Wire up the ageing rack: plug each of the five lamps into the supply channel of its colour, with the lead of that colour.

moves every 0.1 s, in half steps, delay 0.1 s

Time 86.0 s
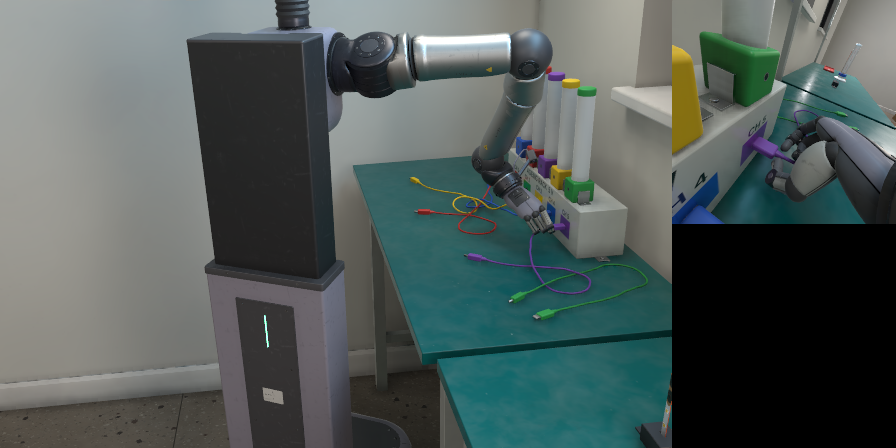C522 R607654599554584501511495401007t515526591i515554592m505538560r492533555e587557584

R496498501
R492488500
R486474502
R482464503
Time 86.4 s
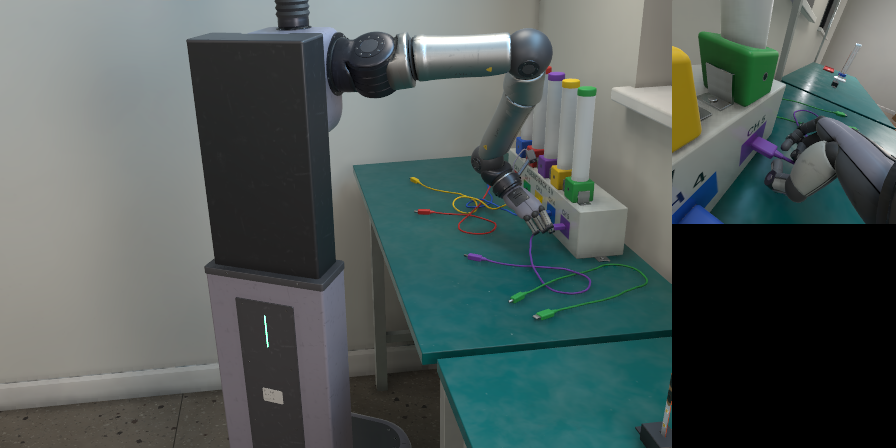C522 R607653599554584501511495401007t515525590i515553592m505536562r492534556e587557584

R482462501
R487474499
R494486500
hold
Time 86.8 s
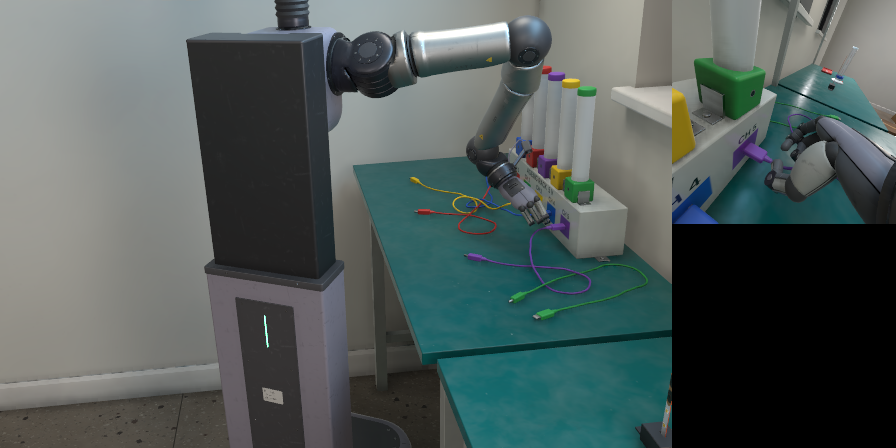C522 R604648599554584502511495401007t515525590i515553592m505536562r492534556e586551586

hold
hold
B496498500
B485492500
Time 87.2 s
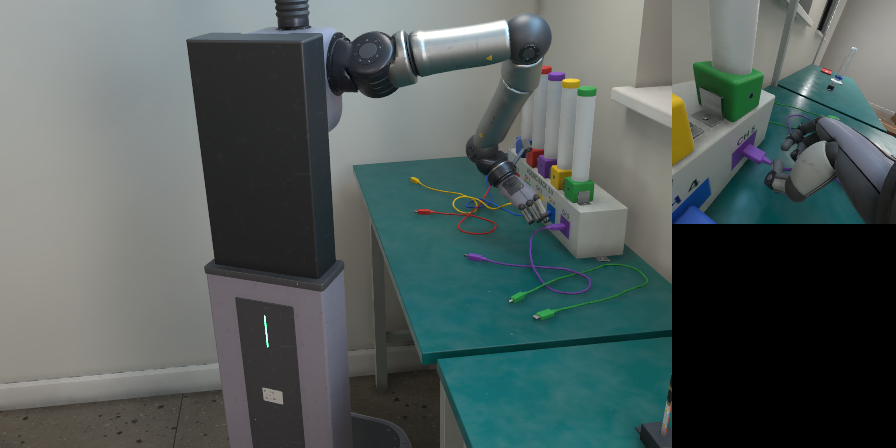C522 R604647599554584501511495401007t515525590i515553592m505536562r492534556e586551586

B473485500
B465481500
B468483500
B479489500
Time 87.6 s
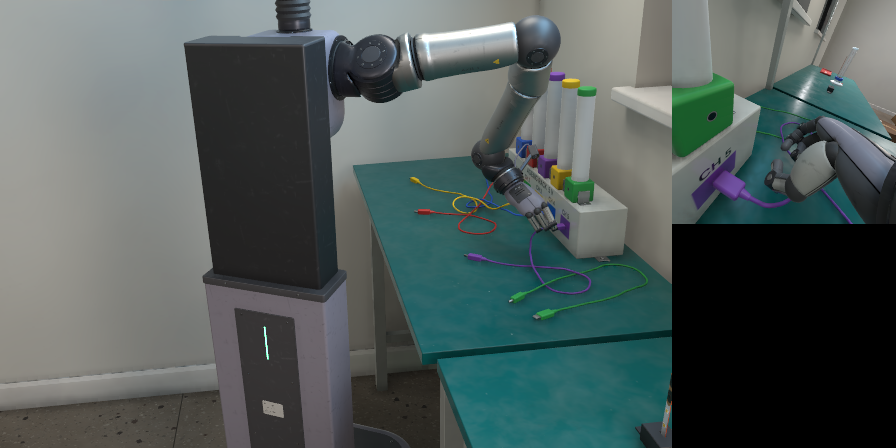C522 R606648583554584502511495401007t515525590i515553592m505536562r492534556e588551570

hold
hold
R498500509498500501500
hold
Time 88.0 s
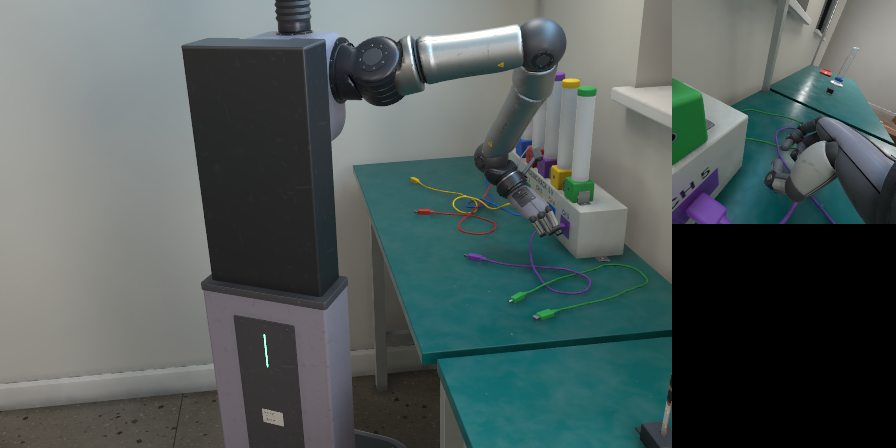C522 R605647583554584501511494401007t515525590i515553592m505536562r492534556e588551568

hold
R499498498
hold
hold
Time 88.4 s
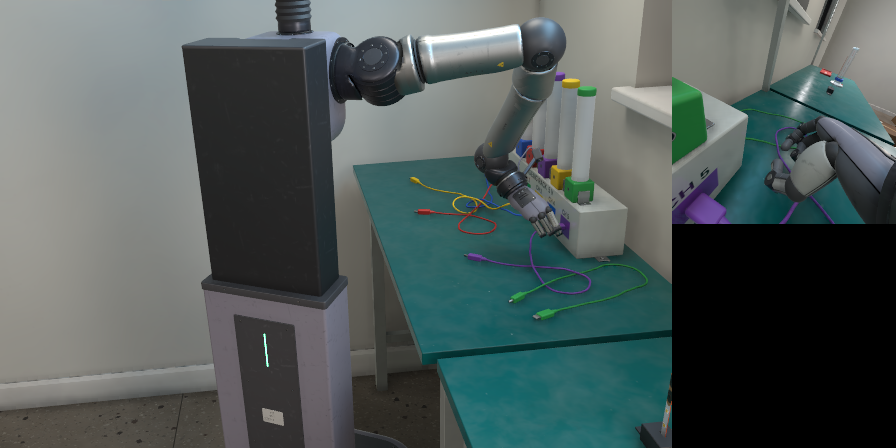C522 R606647582554584501511495401007t515525590i515553592m505536562r492534556e588551568

R489488499
R479476497
R462456498
R449440497
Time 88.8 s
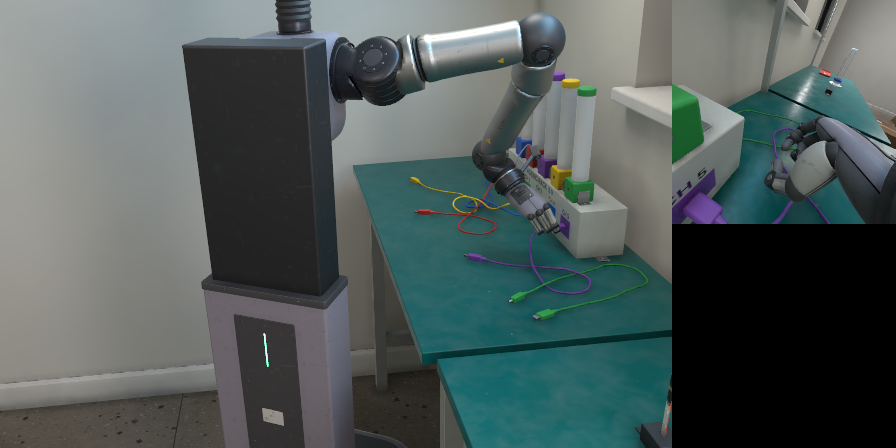C522 R603644582554584501511495401007t515525590i515553592m505536562r492534556e587547570

R441428495
R440428493
R449438495e479436520
R462454496e480446526
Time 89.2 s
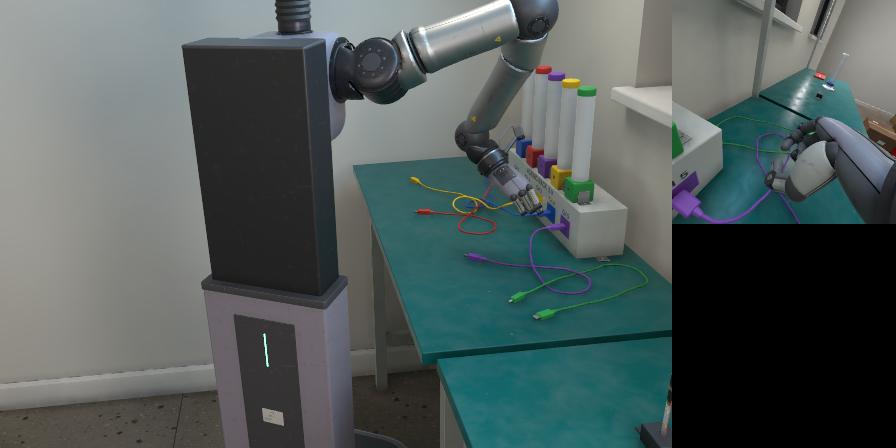C522 R593633581554584502511495401007t515525590i515553592m505536562r492534556e584535573

R477472498e485464523
hold
hold
hold
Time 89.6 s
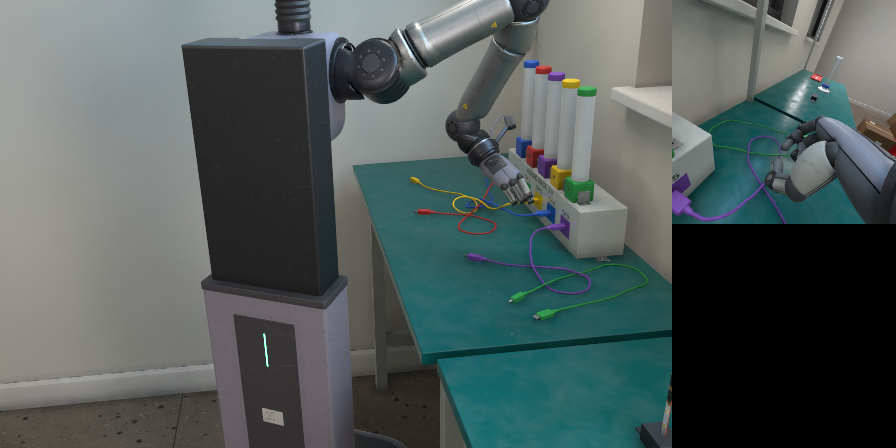C522 R591629581554584501511495401007t515525590i515553592m505536562r492534556e582530576

hold
R499500502
R499500513500498500500
R500502529501494502500e504508514
R497504551501490504500e506514523
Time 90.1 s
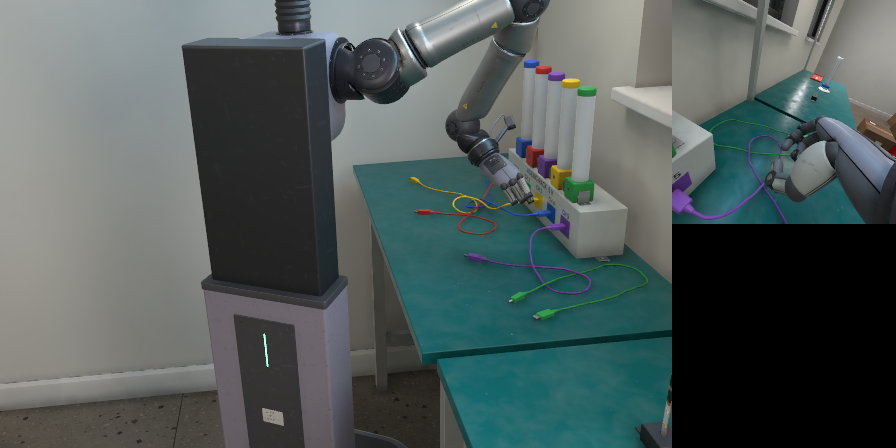C522 R591629582554584502512495401007t515525590i515553592m505536562r492534556e582531576

R494506570499488504500e510520530
R488508586500486506500
R482508594503486510500
R474508594503488512500e510532537
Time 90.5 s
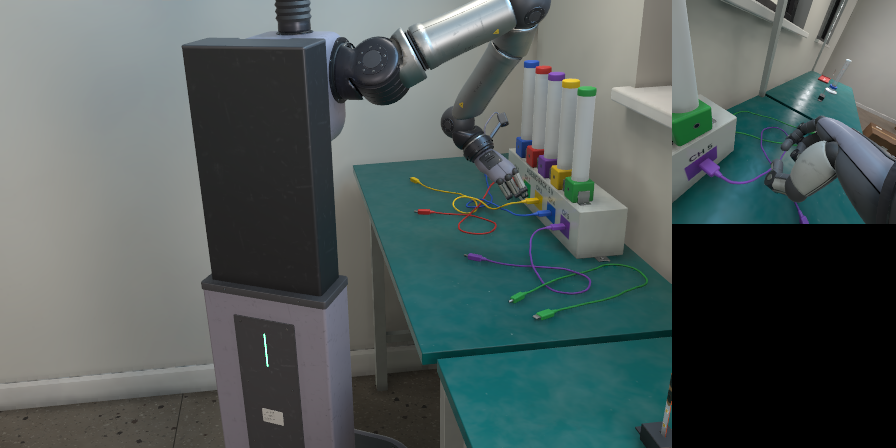C522 R590631594551586505519495402007t515525590i515553592m505536562r492534556e584534581

R470506589504488514500e510534528
R469504579504490514500e508532523
R474500563503494512500e506526515
R480498543502496508500e505518509
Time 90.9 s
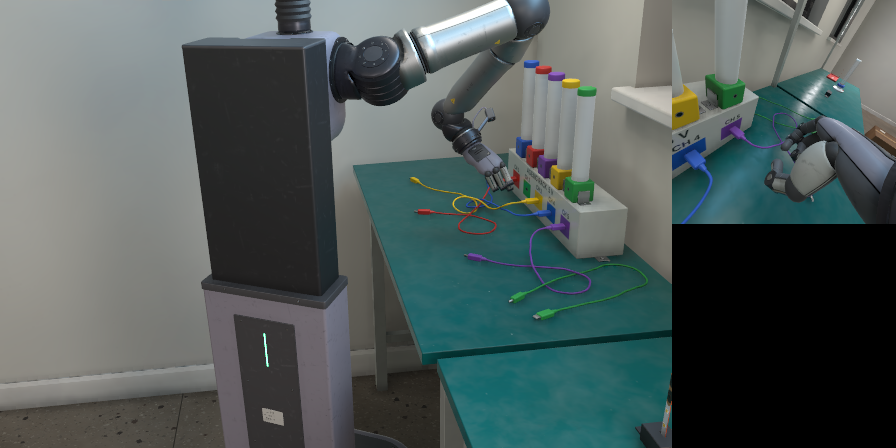C522 R585632608543590510525498403007t515525590i515553592m505536562r492534556e585539587

R487498522
hold
hold
hold
B501501498
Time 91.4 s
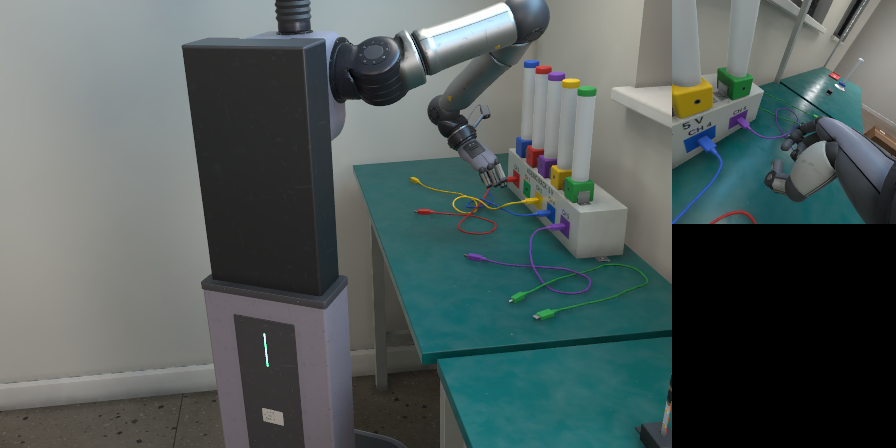C522 R583632612541591511526499404007t515525590i515553592m505536562r492534556e586542588

B503502489
B507505473
B511508457
B514511444
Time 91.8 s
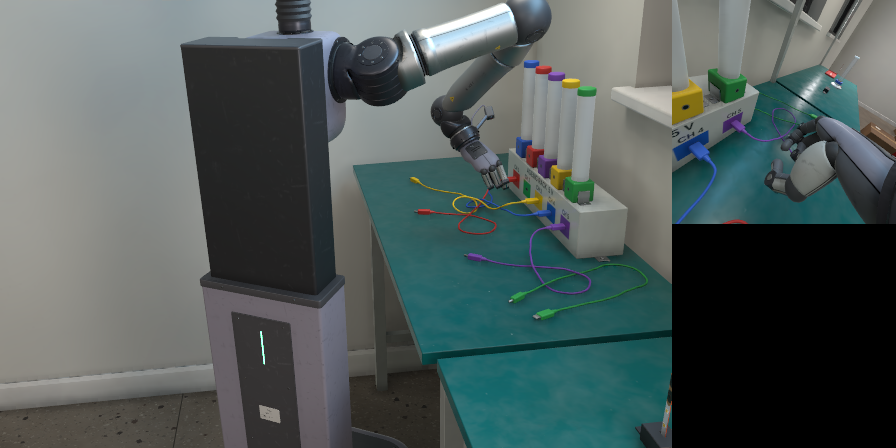C522 R584632609542591509521500402007t515525590i515553592m505536562r492534556e586542586

B515512436
B516512433
R498500501 B516511435
B515510442
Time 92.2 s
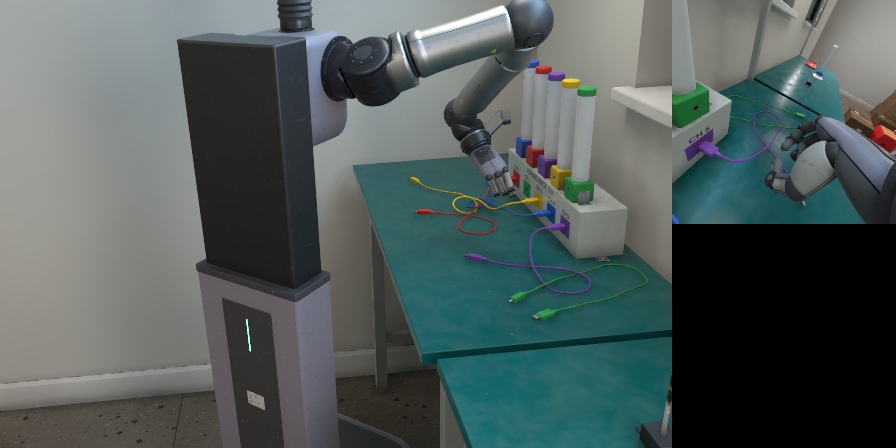C522 R586632596542591500502500400007t515525590i515553592m505536562r492534556e584542573

B512509453
B508506467
B504503483
hold
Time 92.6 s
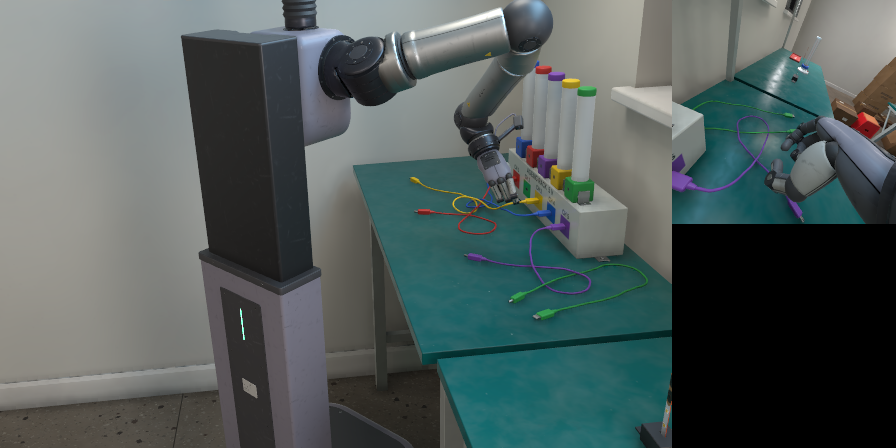C522 R586632587542591495489499401007t515525590i515553592m505536562r492534556e581542563

hold
hold
hold
R505504495500488500500t499494500i499506500
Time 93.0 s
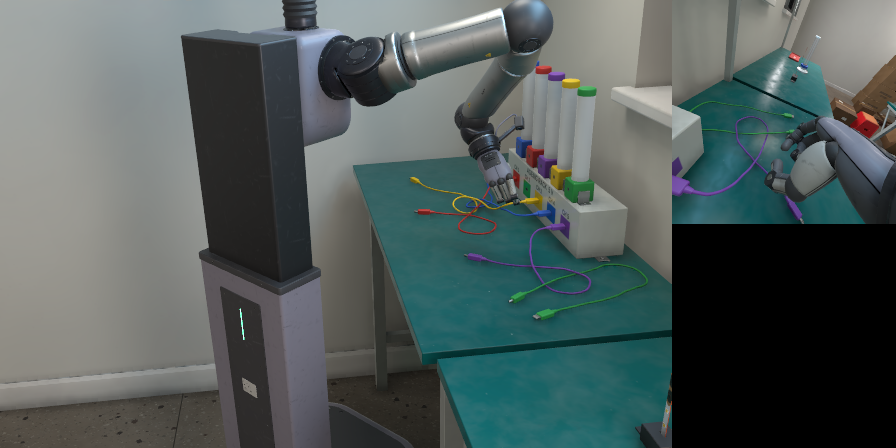C522 R586632587542591495489500401007t515525590i515553592m505536562r492534556e581542564

R513512486500474500500
R524522473500454500500
R532528464499440498500
R533530460499430498500
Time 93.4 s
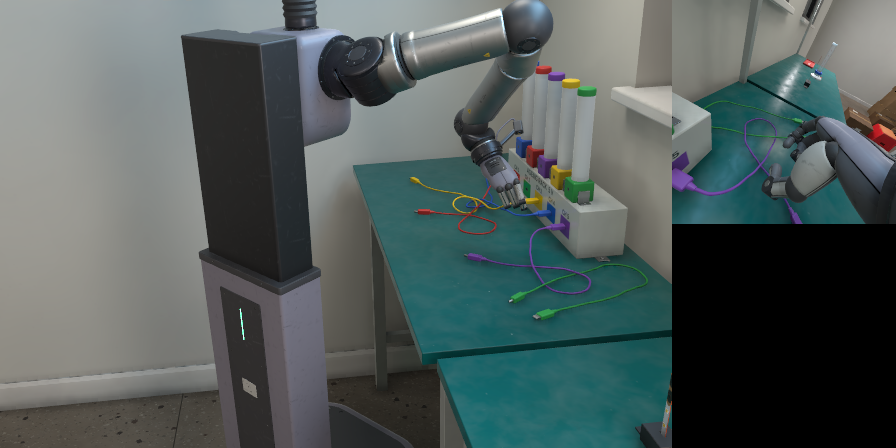C522 R590635584542591502507500400015t514520590i514559592m505536562r492534556e580542561

R532530458499426498500
R530528459499424498500
R528524459501422498500
R524520458501422498500
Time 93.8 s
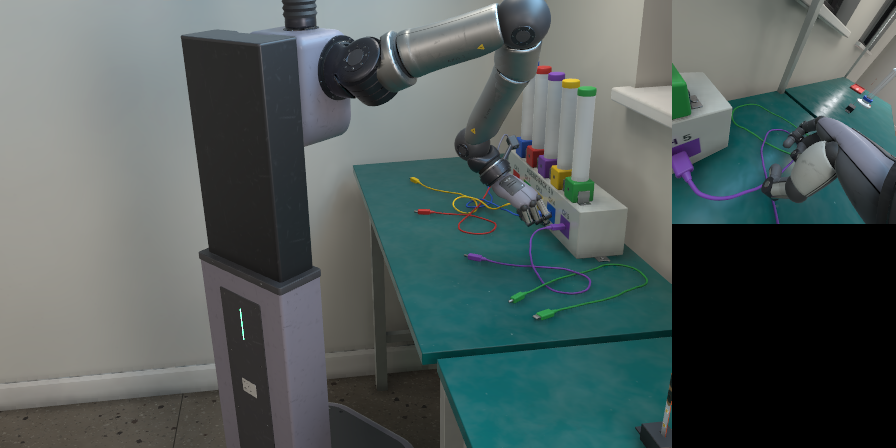C522 R596641577537590523553499415016t514519590i514559592m505536562r492534556e577537555

R520516459501422498500
R516514458499424498500
R512512460502424499500
R510510460502424499500
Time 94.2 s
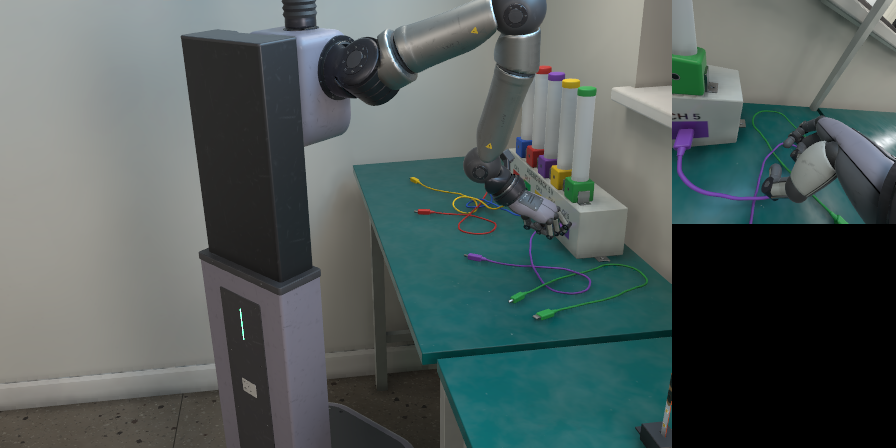C522 R599643570525589538585499447016t514519590i514559592m505536562r492534556e575534554

R506508461502422499500
R504508462502422499500
R503506464502422499500
R501506465502422499500
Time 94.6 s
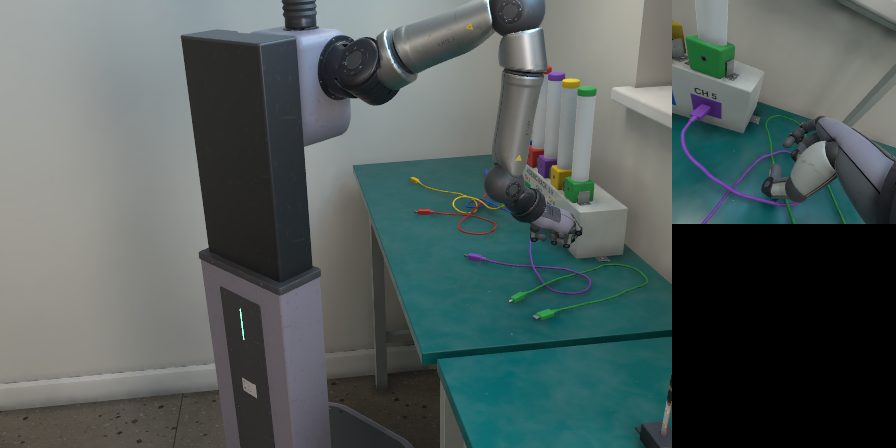C522 R600645564508589546599499484016t514519590i514559592m505536562r492534556e574534552

R501504465502422501500
R498504463502422501500
R496504464503422503500
R494502464503422503500
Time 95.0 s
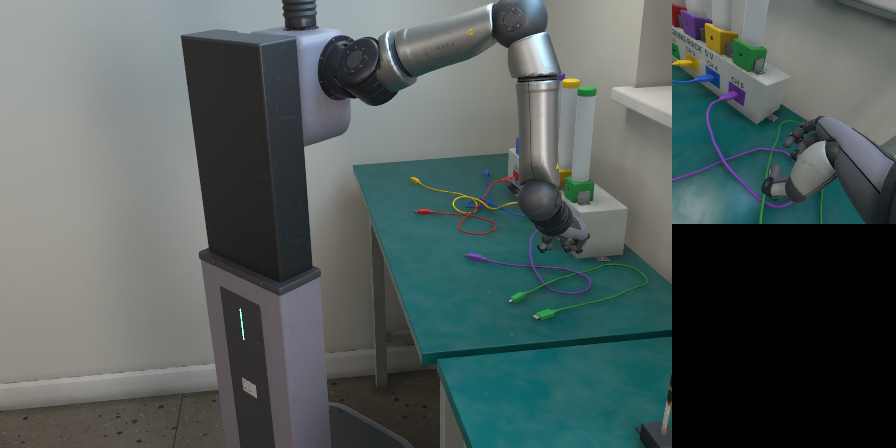C522 R600646558487588546595499530016t514519590i514559592m505536562r492534556e574538549

R495502466503422503500
R493500465503424503500
R493500465503424503500
R493500467501424504500e501550481
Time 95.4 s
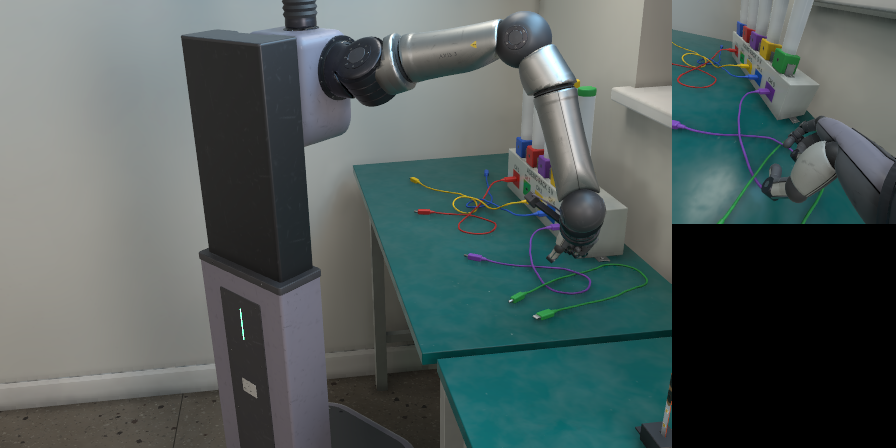C522 R599646551466587537572499569016t514519590i514559592m505536562r492534556e576545548

R493502467501422504500
R493502465501424504500
R492500463501424504500e510560508
R492500463499424502500
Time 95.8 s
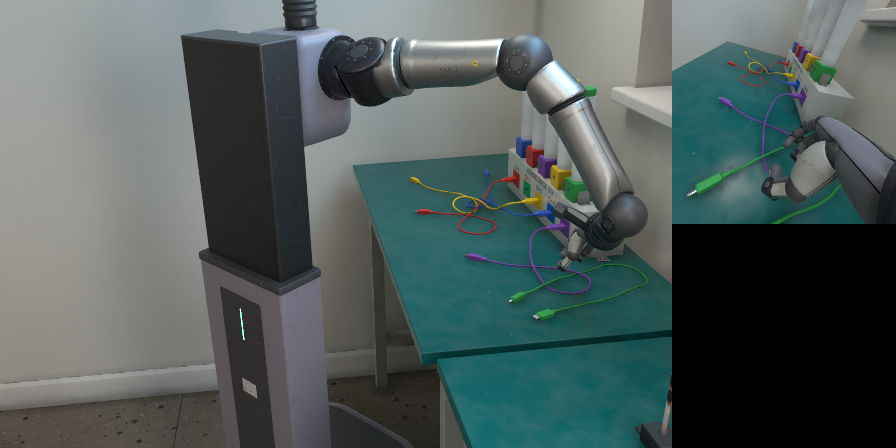C522 R597647545451585518535499594016t514519590i514559592m505536562r492534556e576554545

R493500465499424502500
R491502467499424504500e523566556
R489504468499424504500e525566570
R483516469500424506500e518568566
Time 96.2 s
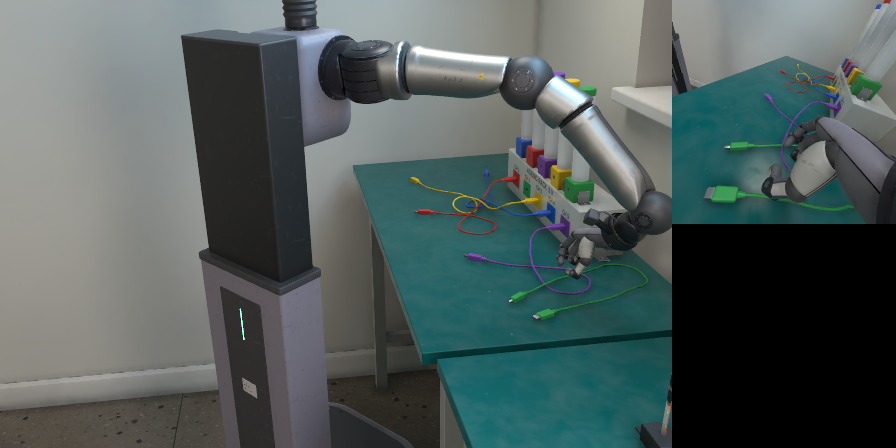C522 R596647537447585494490500600016t514519590i514559592m505536562r492534556e579563550

R480528470499430504500e509560549
R478538471499448502500e500554529
R478540479499470502500
R484530488
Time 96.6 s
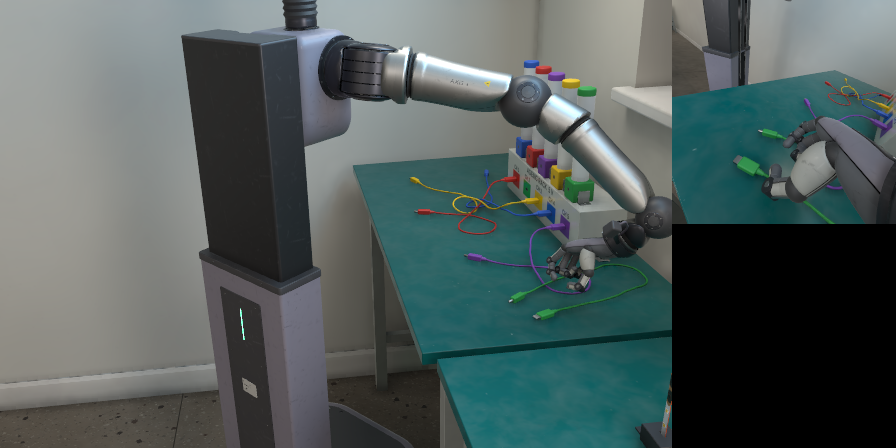C522 R593653531451583474453500588016t514519590i514559592m505536562r492534556e581576560

hold
hold
R496498501499500498500
hold
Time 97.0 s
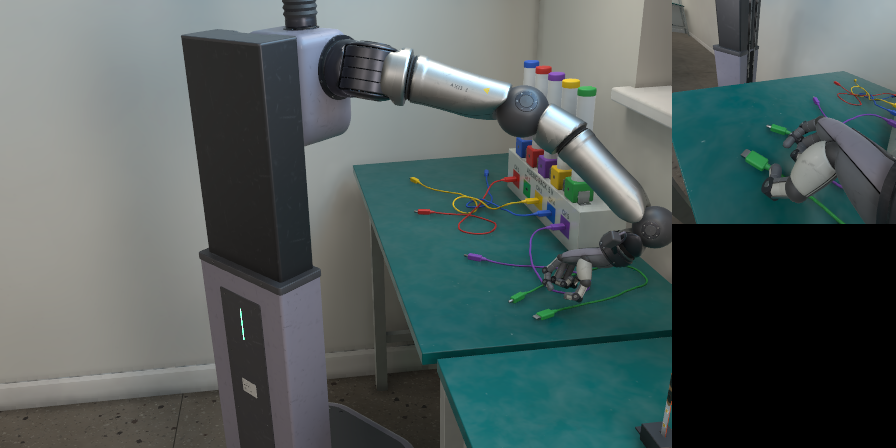C522 R592655530451583473451500587016t514519590i514559592m505536562r492534556e580578559

hold
hold
hold
R491508498
R483520492
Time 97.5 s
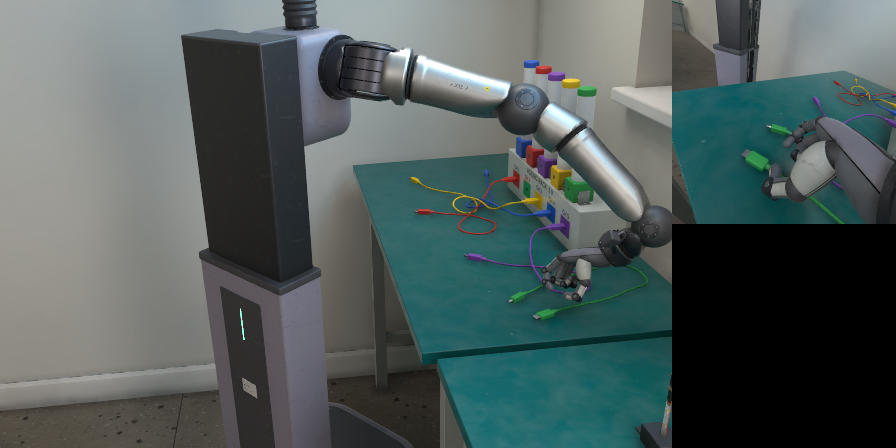C522 R592655530452583473451500587016t514519590i514559592m505536562r492534556e580577560

R478530489
R478536487
R483536490
R488530495500500500500
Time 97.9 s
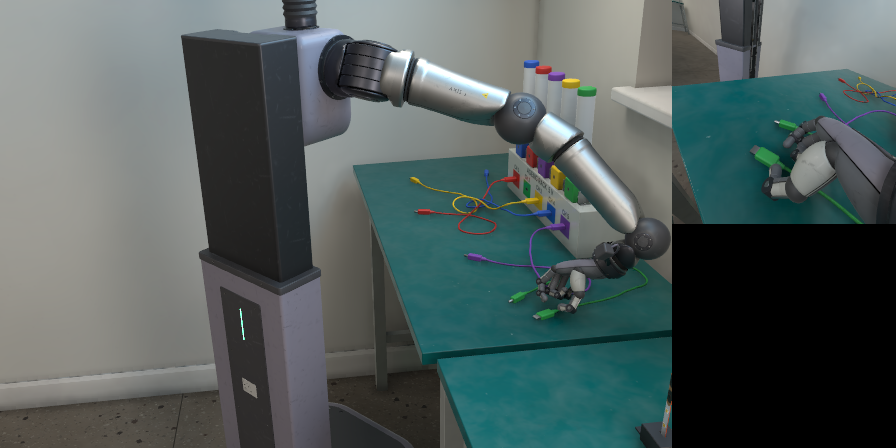C522 R589661528452583473451500587016t514519590i514559592m505536562r492534556e578583558

R491520498
hold
hold
Rt500504500i500496500
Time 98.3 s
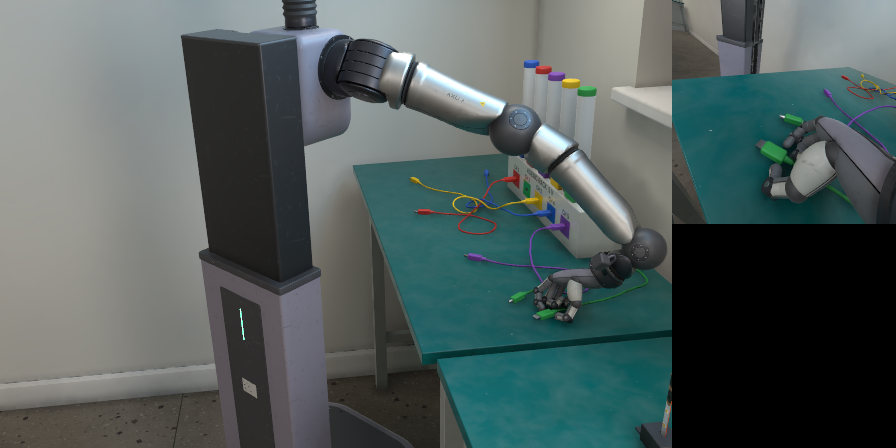C522 R588664528451583473451500587016t514519590i514559591m505536562r492534556e577586557

Rt500505500
Ri500496500
Ri500496500
Ri501496501
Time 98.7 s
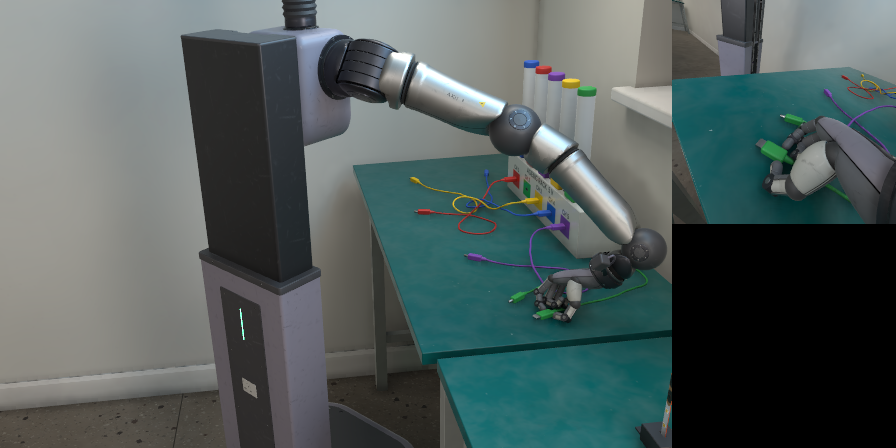C522 R588664527452583473451500587010t515523590i514555591m505536562r492534556e577586557

Rt500502501i501496501
Rt500503500i501496500
Rt500503500i500499500
Rt500501499i500498499
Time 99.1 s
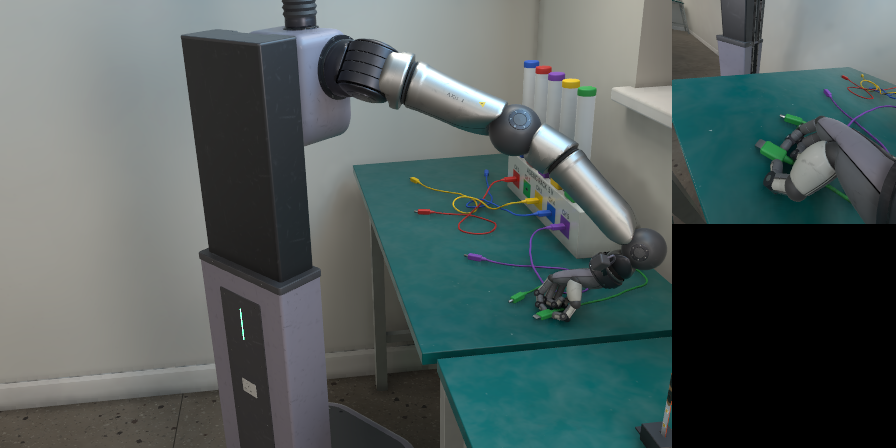C522 R588664527451583473451500587006t515525590i515552592m505536562r492534556e577586557

Rt500503499i500495498m500500498r500500498
Rt500506498i501493497m500500497
Rr500500497
R499498502m500500497
R499494502t500506498i501493497m500500497r500500498
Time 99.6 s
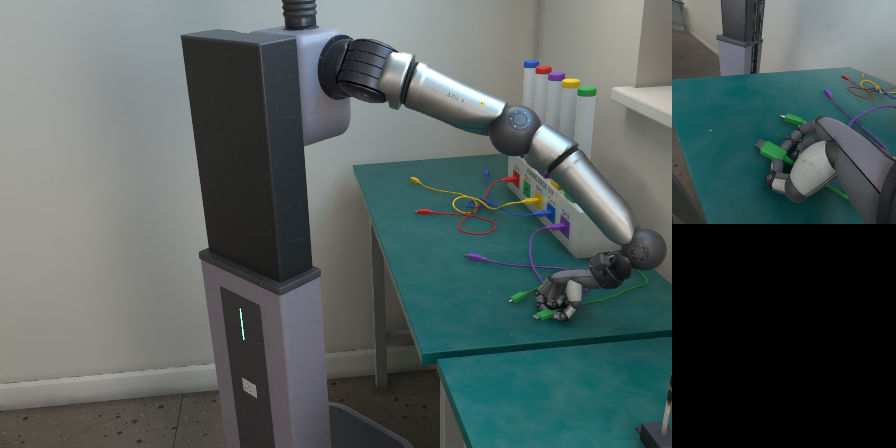C522 R588664527451583473451500587006t515525590i515551591m505536559r492534553e577586557

R499488502r500500498
R501478502t500504498i501495498m500500497r500500498
R501470504t500502499i500497499r500500498
R501468504m500501498r500501498
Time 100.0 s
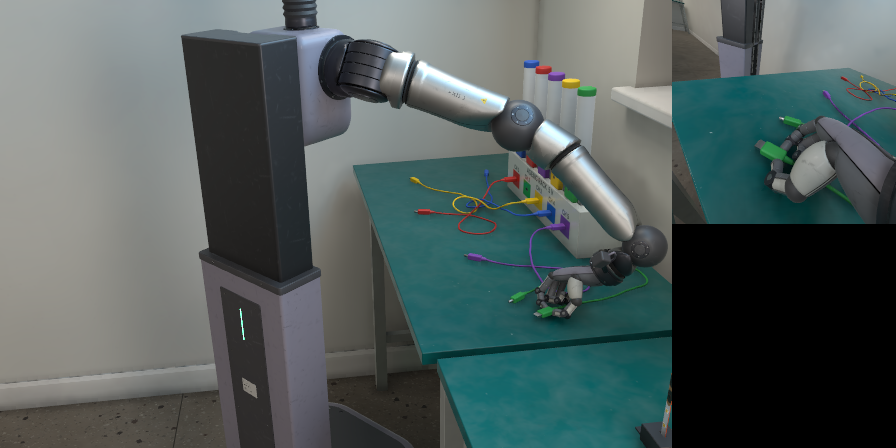C522 R588661528452583473451500587006t515525590i515551592m505536555r492534551e578582558

R501470504m500501500
R501478502
R499488502
hold
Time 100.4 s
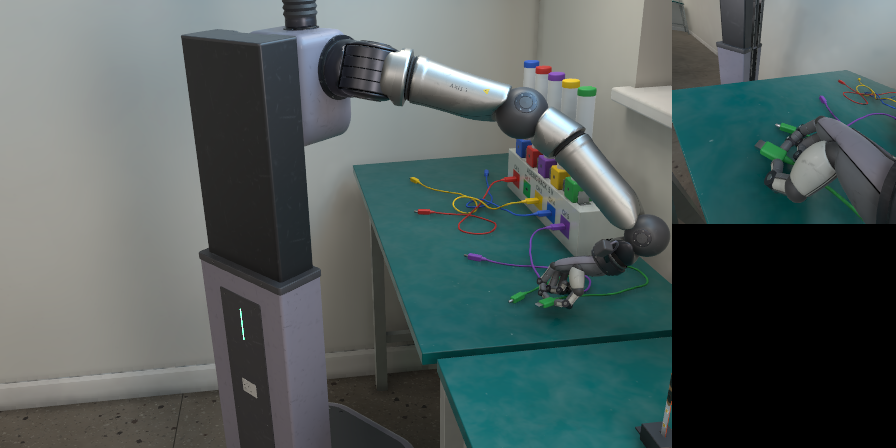C522 R589658528452583473451500587006t515525590i515551592m505537555r492535549e580579559

hold
hold
R500480506500504500500
R500462516500512500500
R501448541500532500500e515434508
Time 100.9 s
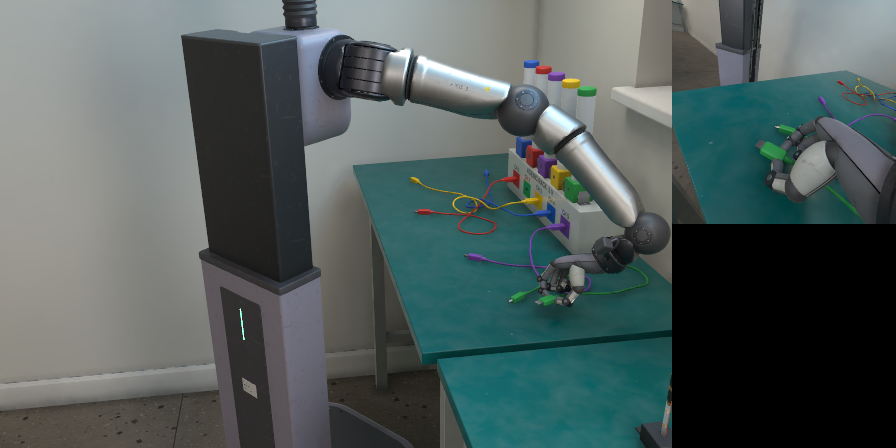C522 R589656528451583473452500588006t515525590i515551592m505537555r492535549e580578560

R500446568500554500500e514420507
R499450589502570501500
R499456598502576501500
R502462599502578499500
